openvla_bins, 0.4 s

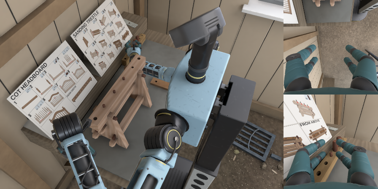R -58 -329 1590, -9 -68 72, 100 -7 6, 26, tips 19 -21 131, 19 21 131, -19 21 131, -19 -22 131. L -222 213 852, -8 56 82, 89 42 -19, 72, tips 19 44 131, 19 -44 131, -19 -44 131, -19 44 131. Base. Camera 1201, 0 -60 -80

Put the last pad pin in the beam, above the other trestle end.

128 128 128 128 128 128 59 128 128 128 128 128 128 128 128 128 128 128 128 129 128 128 128 128 128 166 128 128 128 128 128 128 128 128 128 128 128 128 128 128 128
